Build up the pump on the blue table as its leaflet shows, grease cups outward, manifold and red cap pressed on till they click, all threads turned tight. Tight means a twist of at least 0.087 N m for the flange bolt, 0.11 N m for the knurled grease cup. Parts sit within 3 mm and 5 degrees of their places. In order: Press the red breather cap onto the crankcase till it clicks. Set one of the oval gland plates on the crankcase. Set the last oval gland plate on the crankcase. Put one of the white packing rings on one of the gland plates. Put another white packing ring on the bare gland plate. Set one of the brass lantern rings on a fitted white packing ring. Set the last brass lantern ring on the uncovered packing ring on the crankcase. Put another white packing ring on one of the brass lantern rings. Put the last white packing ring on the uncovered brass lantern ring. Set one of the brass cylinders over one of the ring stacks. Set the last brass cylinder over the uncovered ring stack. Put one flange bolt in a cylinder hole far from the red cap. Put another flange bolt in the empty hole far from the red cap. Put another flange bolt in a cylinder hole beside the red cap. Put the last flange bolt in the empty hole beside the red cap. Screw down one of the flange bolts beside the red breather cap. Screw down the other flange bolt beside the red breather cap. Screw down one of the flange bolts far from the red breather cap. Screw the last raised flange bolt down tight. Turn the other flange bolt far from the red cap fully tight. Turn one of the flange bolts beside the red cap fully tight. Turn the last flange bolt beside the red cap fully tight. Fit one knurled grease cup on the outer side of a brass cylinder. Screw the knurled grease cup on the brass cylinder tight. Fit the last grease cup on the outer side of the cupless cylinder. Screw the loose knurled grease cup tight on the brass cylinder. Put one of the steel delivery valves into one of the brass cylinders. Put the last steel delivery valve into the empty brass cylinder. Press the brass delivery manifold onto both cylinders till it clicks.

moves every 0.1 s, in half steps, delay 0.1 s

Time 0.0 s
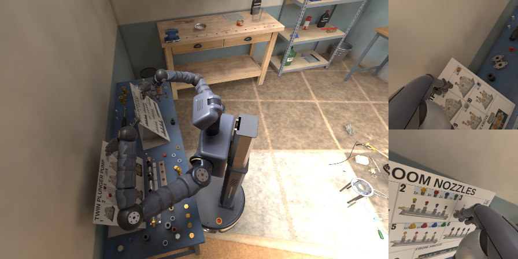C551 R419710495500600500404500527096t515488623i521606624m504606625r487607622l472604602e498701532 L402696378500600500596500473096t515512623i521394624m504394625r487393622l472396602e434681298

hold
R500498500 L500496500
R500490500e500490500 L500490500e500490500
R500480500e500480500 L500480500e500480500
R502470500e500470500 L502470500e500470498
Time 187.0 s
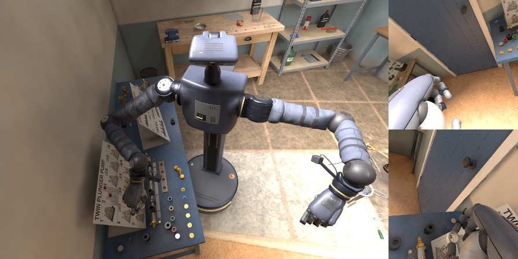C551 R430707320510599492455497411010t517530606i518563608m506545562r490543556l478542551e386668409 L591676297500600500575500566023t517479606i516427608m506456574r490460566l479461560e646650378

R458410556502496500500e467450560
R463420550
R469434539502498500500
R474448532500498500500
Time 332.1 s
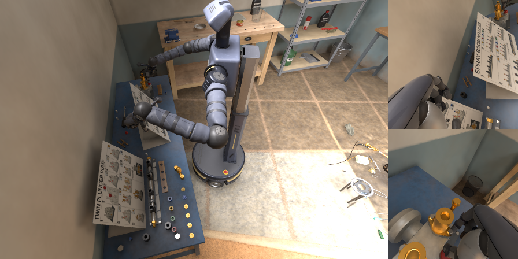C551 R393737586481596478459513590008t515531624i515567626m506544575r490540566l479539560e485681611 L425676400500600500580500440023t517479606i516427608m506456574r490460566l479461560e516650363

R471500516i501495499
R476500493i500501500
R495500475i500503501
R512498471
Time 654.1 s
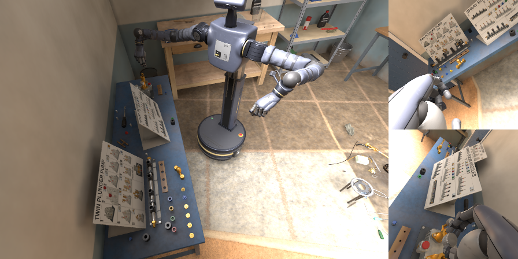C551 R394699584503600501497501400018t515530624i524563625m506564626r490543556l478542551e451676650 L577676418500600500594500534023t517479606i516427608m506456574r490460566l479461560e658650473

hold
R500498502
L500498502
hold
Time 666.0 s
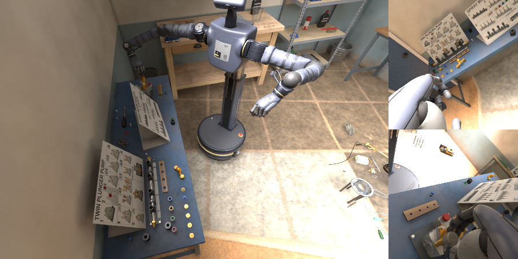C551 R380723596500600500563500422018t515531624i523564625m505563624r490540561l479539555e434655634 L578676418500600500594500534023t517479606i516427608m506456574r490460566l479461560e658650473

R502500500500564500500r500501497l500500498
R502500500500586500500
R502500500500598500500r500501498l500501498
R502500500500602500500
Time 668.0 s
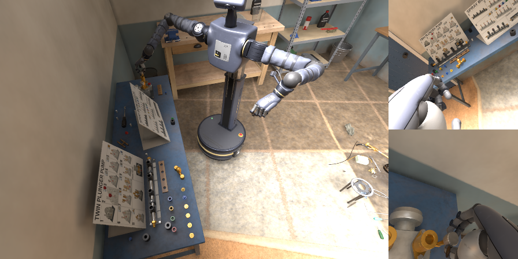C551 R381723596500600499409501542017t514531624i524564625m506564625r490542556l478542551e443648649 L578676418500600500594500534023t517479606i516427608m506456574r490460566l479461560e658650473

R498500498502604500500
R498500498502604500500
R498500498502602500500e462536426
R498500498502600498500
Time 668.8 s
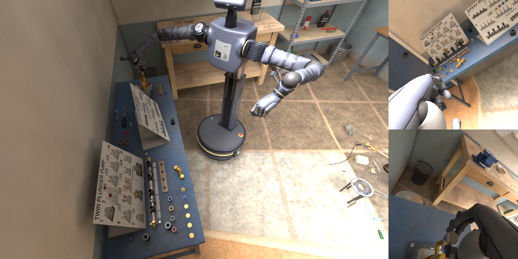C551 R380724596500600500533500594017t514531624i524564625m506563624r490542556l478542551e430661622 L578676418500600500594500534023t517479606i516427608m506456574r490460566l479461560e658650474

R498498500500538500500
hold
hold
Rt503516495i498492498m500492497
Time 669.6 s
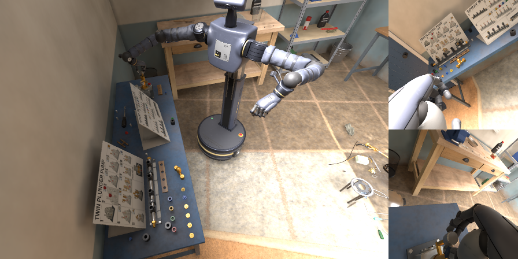C551 R380723596500600500554500584023t515529624i524567625m506566625r490542556l478542551e429661619 L578676418500600500594500534023t517479606i516427608m506456574r490460566l479461560e658650474

Rt500497500i500503500m500503500
Ri500502500
Rt500497500r500499502l500499501
Rm500501500r501497503l501498505
Rt500498500i500501500m500501500r500498506l500499503
Rm500501500r500499504l501499505
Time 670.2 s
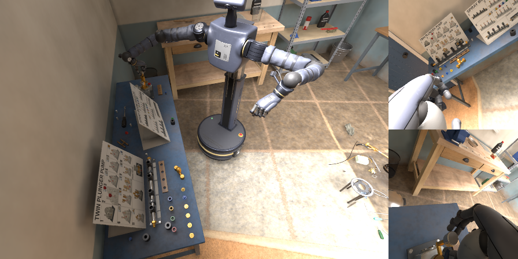C551 R380723596500600500554500584029t514525624i524569625m506569625r490540560l478540555e429661619 L578676418500600500594500534023t517479606i516427608m506456574r490460566l479461560e658650474

R500502500500482500500r500500503l501499504
R500502498500458500500t501499500r500500502
R502500500500432500500r500500502l500499502
R502498502500414500500m501501500r500500502
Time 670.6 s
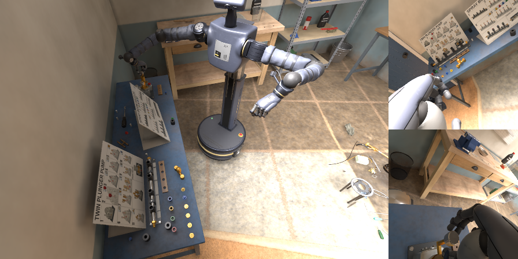C551 R380724595500600500528500596030t515524624i524570625m506569625r490540563l479539558e430659623 L578676418500600500594500534023t517479606i516427608m506456574r490460566l479461560e658650474

R502498502500406500500r500500502l500500501
R502500500500404500500r500500502
R500500500500404500500
R500500500500406500500
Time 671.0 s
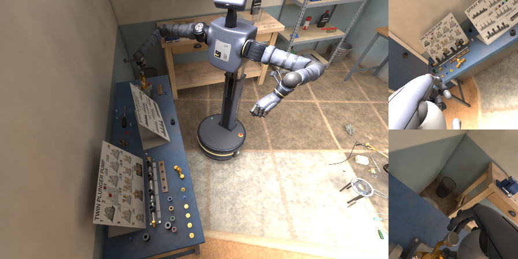C551 R380723595500600500459500591031t515524624i524570625m507570625r490540566l478539559e435655636 L578676418500600500594500534023t517479606i516427608m506456574r490460566l479461560e658650473

R502500502500406500500
R502500502500404500500
R502498502500404500500
R500498502498404500500e545464558
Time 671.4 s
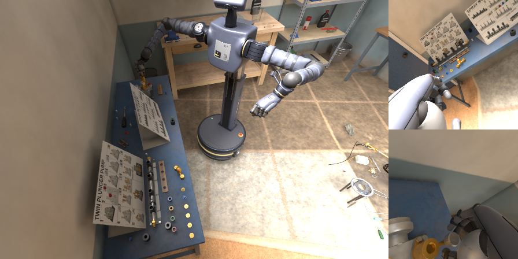C551 R381723596500600501410500543031t515524624i524570625m507570625r490540566l478539559e444647649 L578676418500600500594500534023t517479606i516427608m506456574r490460566l479461560e658650473

R500500502498404500500
R498500502498406500500
R498500502498416498500
R498500502498428498500
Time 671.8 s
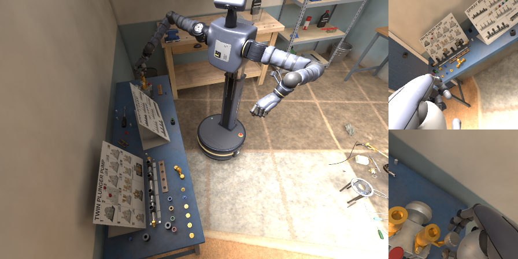C551 R381724596501600501403501476031t515524624i524570625m507570625r490540566l478539559e452641657 L578676418500600500594500534023t517479606i516427608m506456574r490460566l479461560e658650473

R498500502498436500500
R496498501498444500500
R496498501498450500500
R498500500500450500500
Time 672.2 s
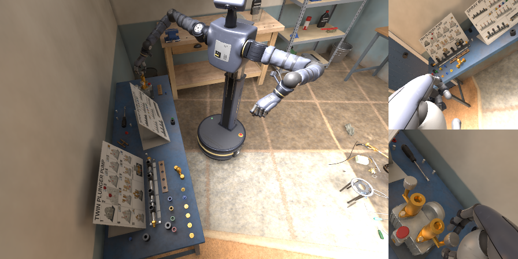C551 R381724596501600500421501438031t515524624i524570625m507570625r490540566l478539559e453639658 L578676418500600500594500534023t517479606i516427608m506456574r490460566l479461560e658650473

R498500502500448502500
R498500500500444500500
R500500500500440500500
R500498498498428500500
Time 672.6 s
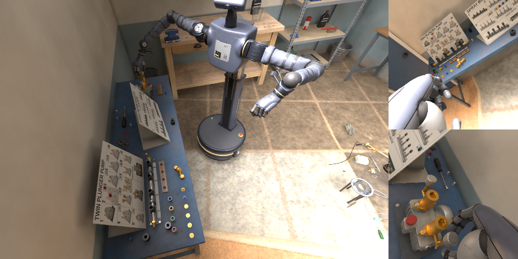C551 R381724596500600501452501413031t515524624i524570625m507570625r490540566l478539559e451642657 L578676418500600500594500534023t517479606i516427608m506456574r490460566l479461560e658650473

R500498500498416500500
R498500498500408500500
R498500498500406500500
R500500498500418500500
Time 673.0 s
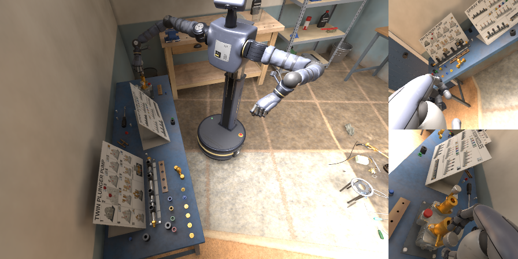C551 R380723596500600500514500401031t515524624i524570625m507570625r490540566l478539559e442649647 L578676418500600500594500534023t517479606i516427608m506456574r490460566l479461560e658650473

R500500500500436500500
R500500502502462500500
R500500502502484500500
hold
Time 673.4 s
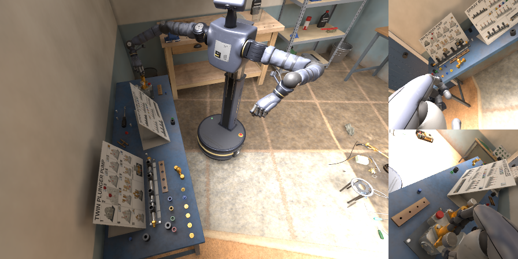C551 R380723596500600500544500410031t515524624i524570625m507570625r490540566l478539559e437653639 L578676418500600500594500534023t517479606i516427608m506456574r490460566l479461560e658650473

hold
Rm500499500
Rt500509500i500491500m500491500
Rt500511500i500489500m500489500
R502500500t500505500i500495500m500496500
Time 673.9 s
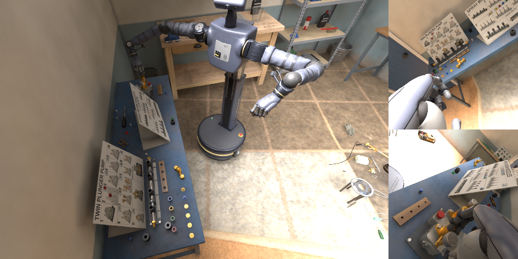C551 R380723596500600500544500410023t515528624i524565625m507565625r490540566l478539559e437653639 L578676418500600500594500534023t517479606i516427608m506456574r490460566l479461560e658650473

Rt500505498i499499499m499499499r500501499
Rt501514495i498497498m499496497r500500497l501500497
Rt502521493i498493497m499492496
Rt502519494r500500497
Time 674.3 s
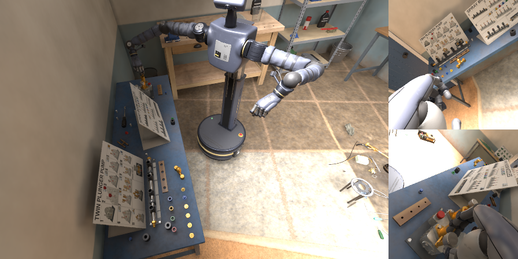C551 R380724596500600500544500410019t515530624i524564625m506563625r490540564l479539558e437653640 L578676418500600500594500534023t517479606i516427608m506456574r490460566l479461560e658650473

Rt503519494i499491497m500491497r500500497l501501498
R500498498500518500500l501501498
R500500498500540500500r500500497l500500498
R502500500500564500500t502519494m500492497l500500498
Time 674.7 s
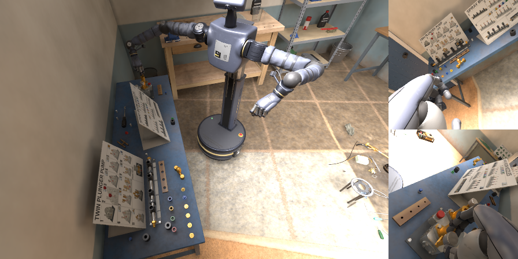C551 R380724596500600500536500407018t515530624i524563625m506562624r490540561l479540555e439651643 L577676418500600500594500534023t517479606i516427608m506456574r490460566l479461560e658650473

R502500500500584500500r500501497l500500498
R502500500500594500500
R502500500500594500500r500501498l500501498
R502500500500584502500
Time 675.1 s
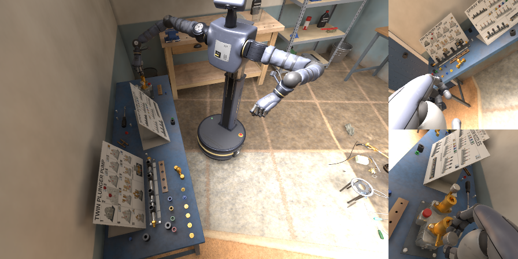C551 R380724596501600501476501403017t515530624i524563624m506563625r490541558l479540553e448644654 L578676418500600500594500534023t517479606i516427608m506456574r490460566l479461560e658650473

R502500500498570502500
R502500498498560500500r499501499l500501499
R502500498500554500500e507480505
R502500498500550500500
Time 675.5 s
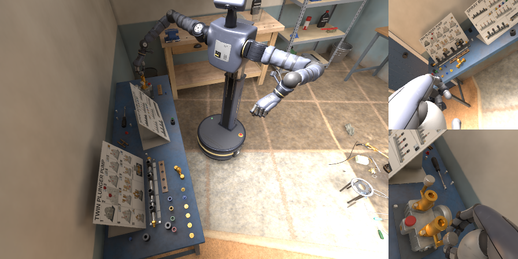C551 R381724596500600500432500427017t514530624i524563624m506563625r490541557l478541551e452638657 L578676418500600500594500534023t517479606i516427608m506456574r490460566l479461560e658650473

R502500498500546500500t504519494r500502499
R501500496500548500500
R501500496502556500500e501518504
R501500496502564502500
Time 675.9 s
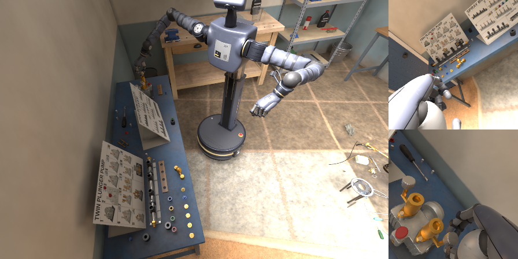C551 R381724596501600500411501455017t514531624i524563624m506563625r490543556l478542551e452638658 L577676418500600500594500534023t517479606i516427608m506456574r490460566l479461560e658650473

R499500496500576502500
R499500496500588502500
R499500496502596500500
R497500496502598500500
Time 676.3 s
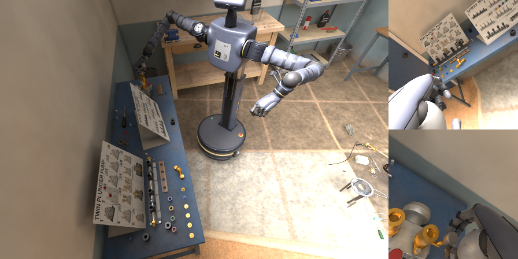C551 R381724596500600499401500512017t514531624i524563624m506563625r490543556l478542551e447644653 L578676418500600500594500534023t517479606i516427608m506456574r490460566l479461560e658650473

R497500496502596500500
R497500496502596500500t505519494m499491496
R497500496502598500500
R497500496502598500500e459536429
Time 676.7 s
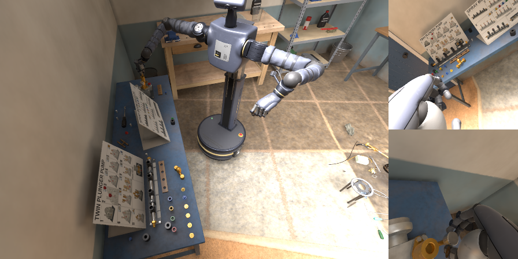C551 R381724596500600499432501573017t514531624i524563624m506563625r490543556l478542551e438653641 L578676418500600500594500534023t517479606i516427608m506456574r490460566l479461560e658650473

R497500496502596500500
R498500498502594500500
R498500498502596500500
R496500499502594498500e479522437
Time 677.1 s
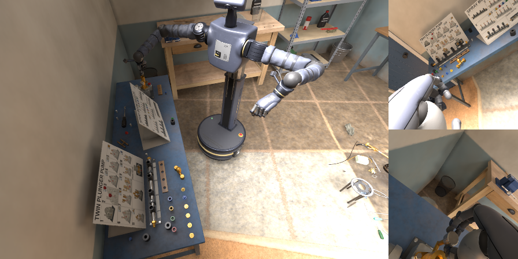C551 R381724596499600500495500600017t515531624i524564625m506563625r490543556l478542551e432659628 L578676418500600500594500534023t517479606i516427608m506456574r490460566l479461560e658650474

R498500498500580498500
R498498500500562500500
R498500500500536500500
hold
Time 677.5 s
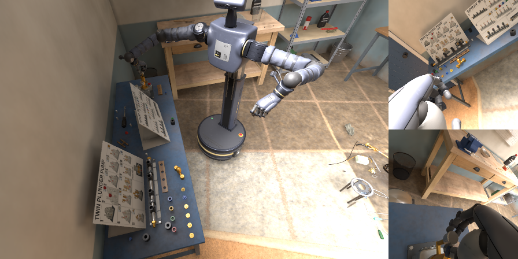C551 R380724596500600500546501589017t515532624i524564625m506564625r490543556l478542551e430661621 L578676418500600500594500534023t517479606i516427608m506456574r490460566l479461560e658650474

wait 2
Rt503515495i498491498m500492497
Rt501506498i499496499m500497499
Rt500499500i500501500m500501500
Rt500498500i500502500m500502500
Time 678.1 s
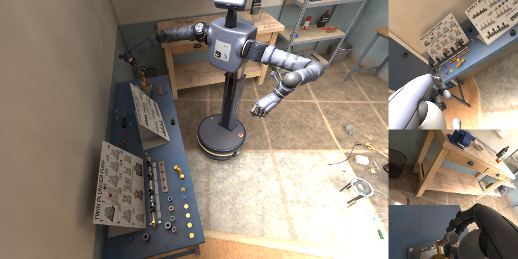C551 R380724596500600500548500588021t515530624i524566625m505565625r490543556l478542551e430662620 L578676418500600500594500534023t517479606i516427608m506456574r490460566l479461560e658650473

Rt500497500i500503500m500503500
Rt500497500i500503500m500503500
hold
Ri501500500
Rt500498500i499500500m500501500r500499502l500499501
Rt501497500i500501500r500498506l501498505
R498498502m501501500r500498504l500498504
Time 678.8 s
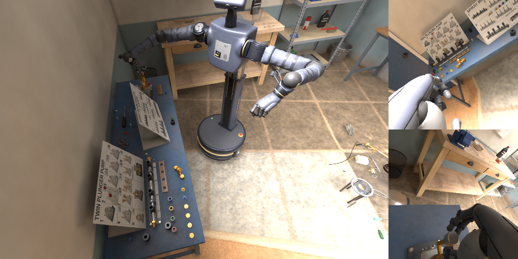C551 R380724596500600500548500588027t514526624i524568625m505568625r490543557l478541551e430662620 L578676418500600500594500534023t517479606i516427608m506456574r490460566l479461560e658650473

R498500502500480500500i500501500r500499507l501498504
R500500502500454500500r500499505l501499504
R502500502502428500500m500501500r500499505l501500504
R500498502500410500500r500500502e515472552
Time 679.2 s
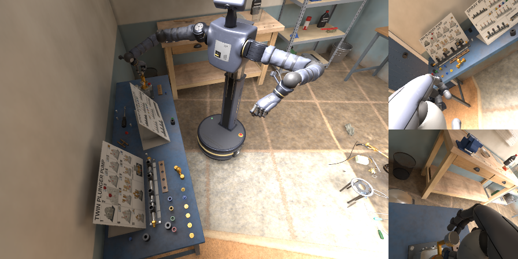C551 R380724596500600500527500596030t515524624i524569625m506569625r490540564l479539558e431660625 L578676418500600500594500534023t517479606i516427608m506456574r490460566l479461560e658650473

R502500502500400500500r500500501
R502500502500398500500
R502500500500398500500
R500498500500398500500
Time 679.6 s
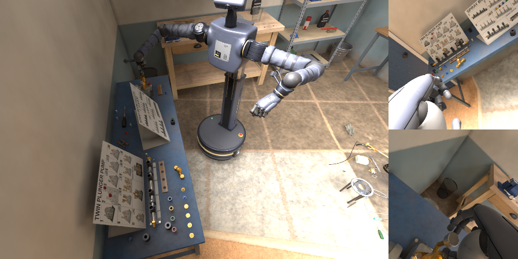C551 R380724596500600500456500590030t515524624i524570625m506570625r490540566l479539559e437654639 L578676418500600500594500534023t517479606i516427608m506456574r490460566l479461560e658650473

R502500502500398500500
R502500502498396500500
R500500502498396500500
R500498502498398500500
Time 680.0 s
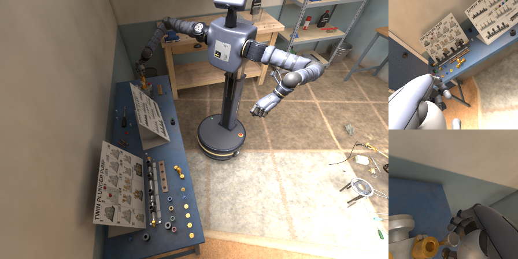C551 R381724596500600501406500534030t515524624i524570625m506570625r490540566l479539559e446645652 L578676418500600500594500534023t517479606i516427608m506456574r490460566l479461560e658650473

R498498502498406500500
R498500502498412500500
R498500502498424500500
R496498503498440500500
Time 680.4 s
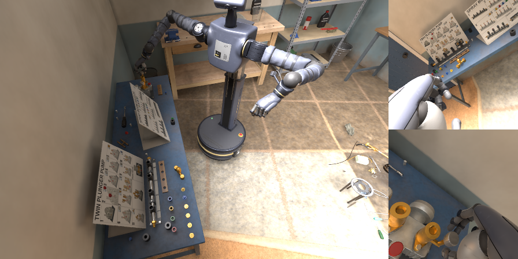C551 R381724596500600501406501467030t515524624i524570625m506570625r490540566l479539559e452639658 L578676418500600500594500534023t517479606i516427608m506456574r490460566l479461560e658650473

R495498503498450500500
R496500501500452500500
R498500500500452500500
R498498500500450500500
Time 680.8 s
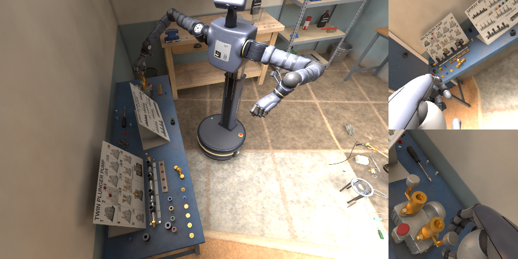C551 R381724596500600501425501434030t515524624i524570625m506570625r490540566l479539559e452638657 L578676418500600500594500534023t517479606i516427608m506456574r490460566l479461560e658650473

R498500502500446500500
R500500500500440500500
R500500498498428500500
R500498498498416500500
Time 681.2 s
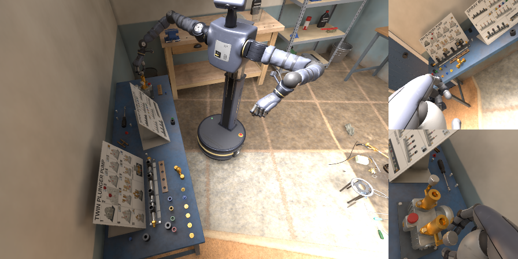C551 R380724597500600501457501410030t515524624i524570625m506570625r490540566l479539559e449643655 L578676418500600500594500534023t517479606i516427608m506456574r490460566l479461560e658650473

R500500498500406500500
R498500498500402500500
R498500498500416500500
R500500500500438500500
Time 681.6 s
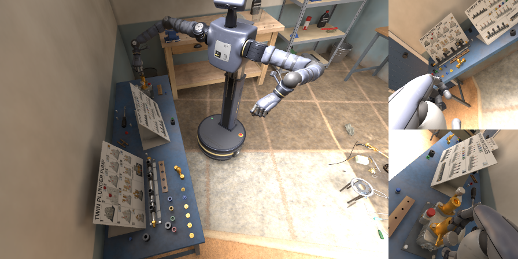C551 R380724596500600499523499403030t515524624i524570625m506570625r490540566l479539559e439651643 L578676418500600500594500534023t517479606i516427608m506456574r490460566l479461560e658650473

R502500502502464500500
hold
hold
hold
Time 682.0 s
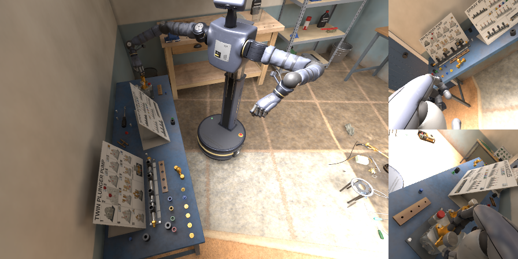C551 R380724596500600500544500410030t515524624i524570625m506570625r490540566l479539559e437653640 L578676418500600500594500534023t517479606i516427608m506456574r490460566l479461560e658650473

Rt500501500i500498500m500497500
Rt500510500i500489500m500489500
Rm500489500
R500500500t500509500i500495500m500495500
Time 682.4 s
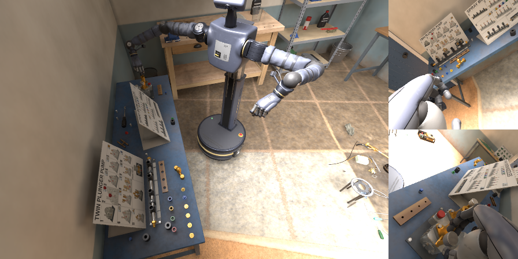C551 R380724596500600500544500410019t515529624i524564626m506563626r490540566l479539559e437653639 L578676418500600500594500534023t517479606i516427608m506456574r490460566l479461560e658650473

Rt500502499i499499499m500499499
Rt501510496i498496498m500496497r500500498l500500498
Rt502517494i498491497m499491496r500500497
Rt502518494i498490497m499491496l501500497
Rt501519494i499488496m499489496r500500497
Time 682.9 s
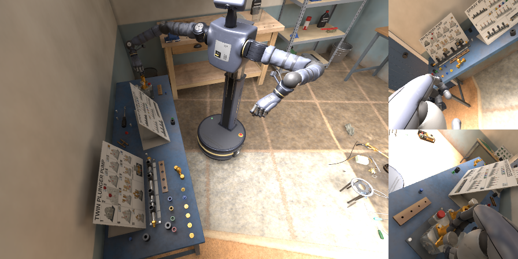C551 R380724596500600500544500410018t516531623i523564625m506563625r490540563l479539557e437653639 L578676418500600500594500534023t517479606i516427608m506456574r490460566l479461560e658650473

Rr500500497l501501498
R498500500500502500500m500490496l500500498
R498500500500522500500i498489497r500500497l500500498
R500500502500546500500
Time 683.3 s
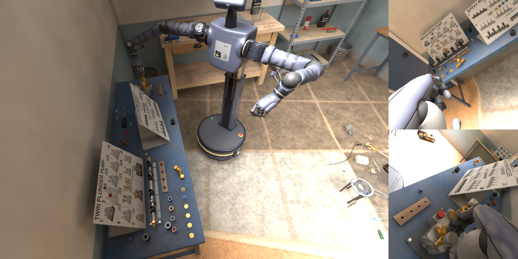C551 R380724596500600500538500408017t515531624i525563625m506562625r490540560l479540554e438652641 L578676418500600500594500534023t517479606i516427608m506456574r490460566l479461560e658650473

R500500502500570500500r500501497l500501498
R500500502500588500500
R500500502500594500500
R500502502500592500500t503519494r500501498l500501498
